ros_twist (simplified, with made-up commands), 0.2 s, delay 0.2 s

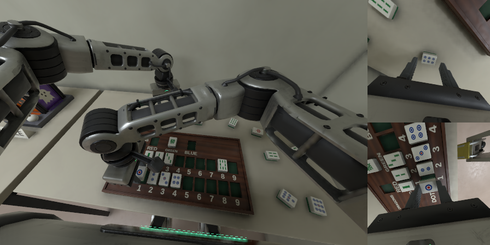R 227 151 64, 0 0 -100, -100 4 0, 39. L 530 116 52, 0 0 -100, -41 91 0, 56. Base. Head 5 50. Camera 117 7 441, 64 5 -77, 9 -100 0

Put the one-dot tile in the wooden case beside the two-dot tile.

right_twist: {linear: {x: -0.002, y: 0.000, z: -0.052}, angular: {x: 0.00, y: 0.00, z: 0.00}}
right_gripper: {position: 0.030}
left_twist: {linear: {x: 0.000, y: 0.000, z: 0.000}, angular: {x: 0.00, y: 0.00, z: 0.00}}
left_gripper: {position: 0.056}
cmd_vel: {linear: {x: 0.000, y: 0.000}, angular: {z: 0.00}}
head: {pan: 0.00, tilt: 0.00}
